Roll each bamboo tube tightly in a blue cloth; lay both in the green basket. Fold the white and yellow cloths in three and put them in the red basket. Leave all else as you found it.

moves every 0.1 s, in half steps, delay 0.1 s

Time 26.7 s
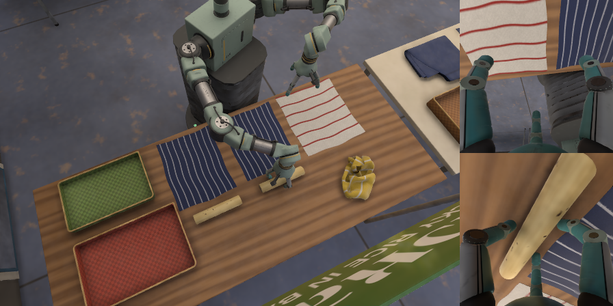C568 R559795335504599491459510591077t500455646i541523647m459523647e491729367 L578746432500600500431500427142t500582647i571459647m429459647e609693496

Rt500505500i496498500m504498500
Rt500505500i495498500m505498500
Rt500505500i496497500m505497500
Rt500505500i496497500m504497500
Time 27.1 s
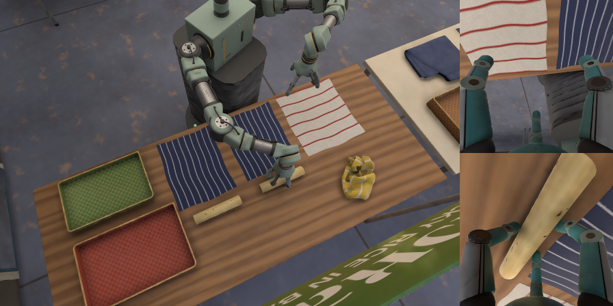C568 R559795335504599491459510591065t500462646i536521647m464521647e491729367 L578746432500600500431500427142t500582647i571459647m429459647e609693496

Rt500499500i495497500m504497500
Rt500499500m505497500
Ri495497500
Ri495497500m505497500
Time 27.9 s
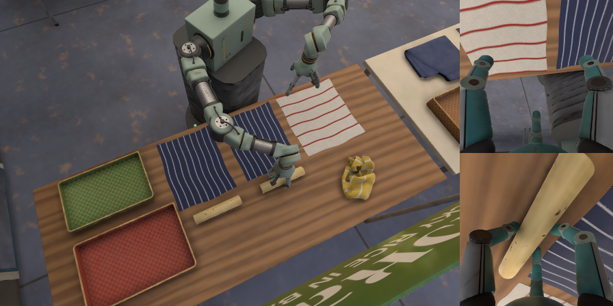C568 R559795335504599491459510591052t500460647i527517647m473517647e491729367 L578746432500600500431500427142t500582647i571459647m429459647e609693496

Ri495496499m506496499
Rt500501500
Ri495496500m505496500
Ri500498500m504495500
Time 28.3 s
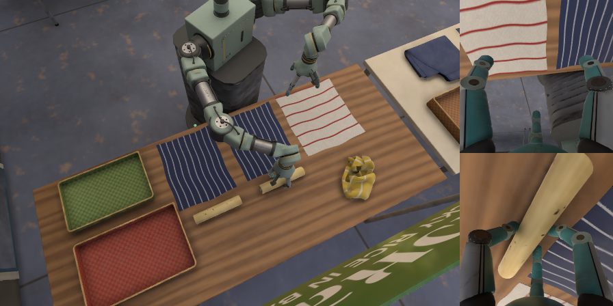C568 R559794335504599491459510591048t500459647i523515647m477515647e491729367 L578746432500600500431500427142t500582647i571459647m429459647e609693496

Rm505495499
Rt500502499i501499499m506495499
Rm506494499
Rt500502499
Rt500501500m506494499
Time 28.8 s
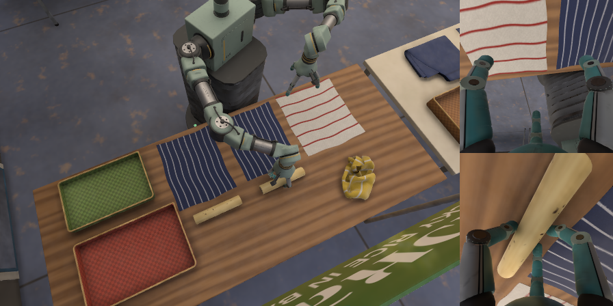C568 R559795335504599491459510591045t500458647i523514647m482513648e491729367 L579746432500600500431500427142t500582647i571459647m429459647e609693496

Rt500501500m506494499
Rt500501500m507494499
Rm507493498
Rt500501499m507493498
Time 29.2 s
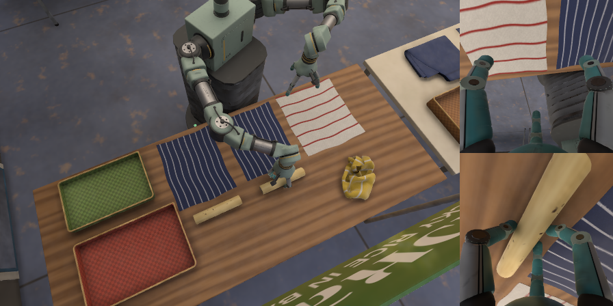C568 R559794336504599491459510591043t500456647i523513646m486511649e491729367 L578746432500600500431500427142t500582647i571459647m429459647e609693496

Rm507493498
Rt500501499m507493498
Rt500501500m507493498
Rt500503500i498499500m505494497
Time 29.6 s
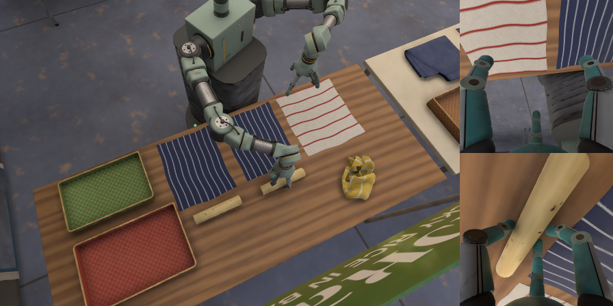C568 R559795335504599491459510591041t500453647i523513646m491509649e491729367 L578746432500600500431500427142t500582647i571459647m429459647e609693496

Rt500509499i491495497m510491493
Rt500515498i486492494m515488489
Rt500517497i486492493m516487488
Ri490494495
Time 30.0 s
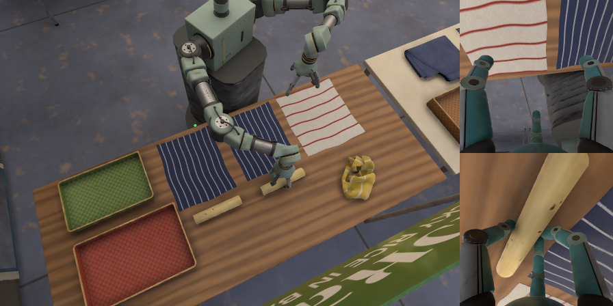C568 R559795335504599491459510591030t500454647i513508643m498508645e491729367 L578746432500600500431500427142t500582647i571459647m429459647e609693496

Rt500517497m510486492
Rm508486492
Rt500516497
hold
R499494504
R499482504
R497468506
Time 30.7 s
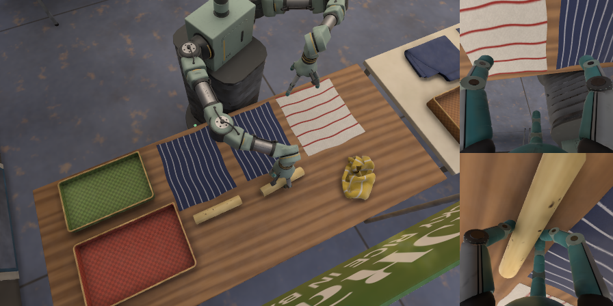C568 R559795335504599491459510591029t500454647i512508642m500508645e491729367 L578746432500600500431500427142t500582647i571459647m429459647e609693496

R496458511
R490456520500500500500
R483460535m507485492
R476464552502500502500
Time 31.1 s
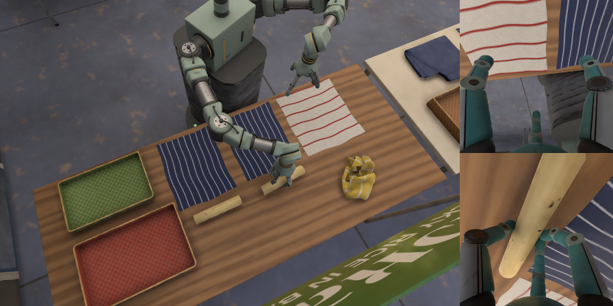C568 R559790336504599491459510591029t500454647i512508642m500508645e490726367 L578746432500600500431500427142t500582647i571459647m429459647e609693496

R469468569
R462474582502500502500
R458478594502500500500
R455480599504500501500
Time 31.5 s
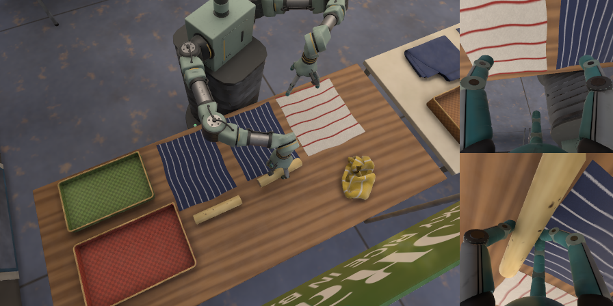C568 R555786345504600491459510591029t500454647i512507642m500508645e483722364 L578746432500600500431500427142t500582647i571459647m429459647e609693496

R452484601m507484492
R455488597504500503500
R458492594
R461494588504500503500
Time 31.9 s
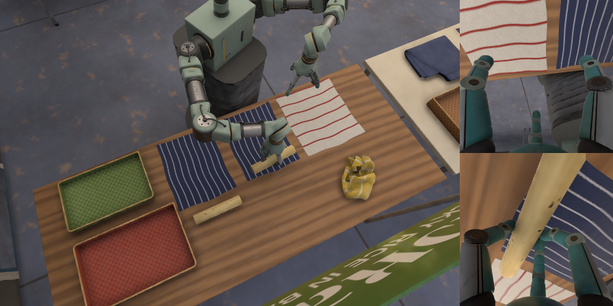C568 R548784360503600493459508591029t500454647i512507642m499507645e475719363 L578746432500600500431500427142t500582647i571459647m429459647e609693496

R461496586
R462500584m506483492
R464500583504500501500
R464504583
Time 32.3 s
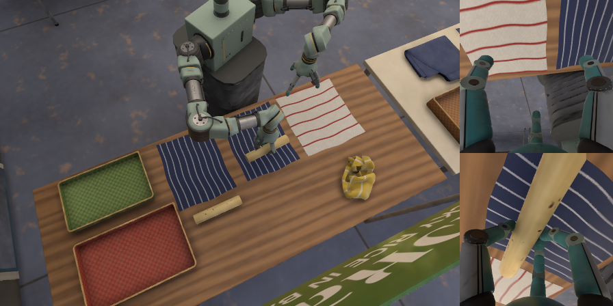C568 R542784374503600494459507591029t500454647i512507642m499507645e472717362 L578746432500600500431500427142t500582647i571459647m429459647e609693496

R462506582
R462510582502500502500
R465510577502500502500
R470510570
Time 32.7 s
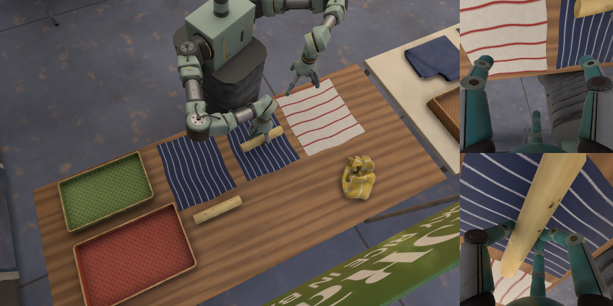C568 R536785386502600495459505591028t500454647i511507642m499507645e471716362 L578746432500600500431500427142t500582647i571459647m429459647e609693495

R475510556
R479508545502500500500
R486504530
R493500517502500500500m505482492
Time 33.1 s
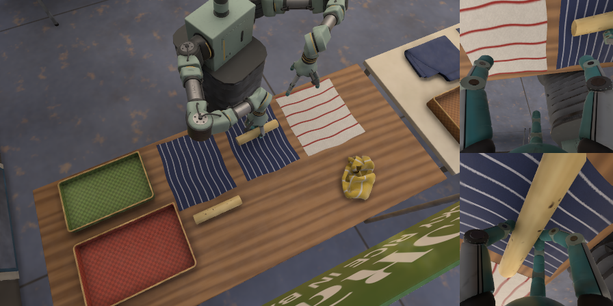C568 R532787395501600496459505591028t500454647i511507642m499507645e472716362 L578746432500600500431500427142t500582647i571459647m429459647e609693495

hold
hold
hold
hold
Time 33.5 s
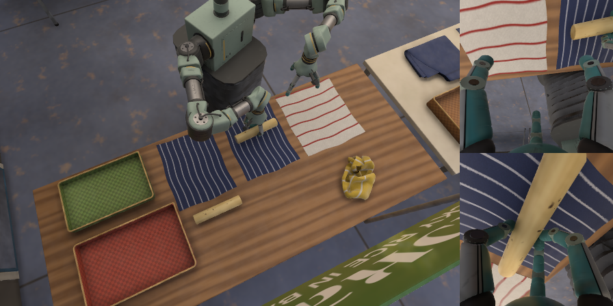C568 R531788398501600497459503591028t500454647i511507642m499507645e472716362 L578746432500600500431500427142t500582647i571459647m429459647e609693495

hold
R502496502
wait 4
R499504504500502500500
R499512506500506500500
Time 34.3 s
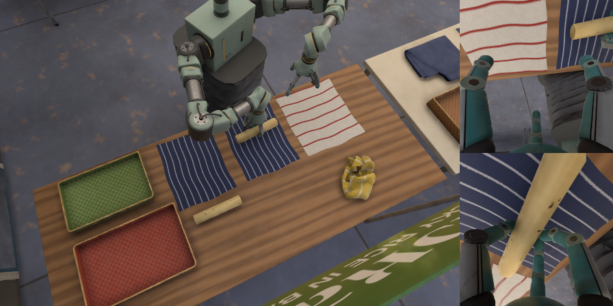C568 R531788398501600497459503591028t500454647i511507642m499507645e472716362 L578746432500600500431500427142t500582647i571459647m429459647e609693495

R496520509502508500500m504483492
R496522509502510500500
R497516507
hold
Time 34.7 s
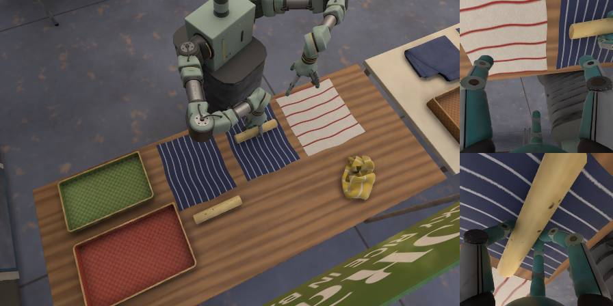C568 R531791399501600498462502593028t500454647i510507642m498507645e473718362 L578746432500600500431500427142t500582647i571459647m429459647e609693495

hold
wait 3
R500498502
R500500502
R500502502
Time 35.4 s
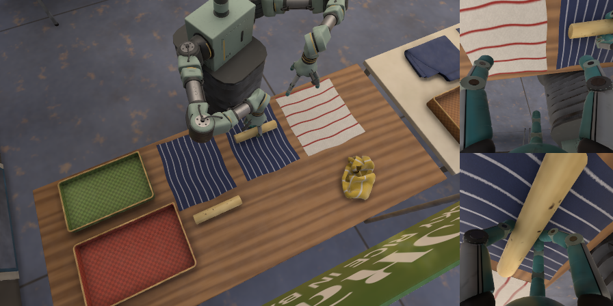C568 R531792399501600498464502593028t500454647i510507642m498507645e473719362 L578746432500600500431500427142t500582647i571459647m429459647e609693495

R500504502
R499504504
R499504504500502500500t501517496m504483493
R499502504
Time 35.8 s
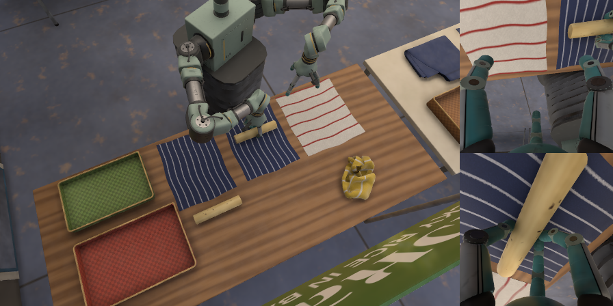C568 R531794399501600498464502593028t500454647i510507642m498507645e473720362 L578746432500600500431500427142t500582647i571459647m429459647e609693495

R500500502
hold
R500496502
hold
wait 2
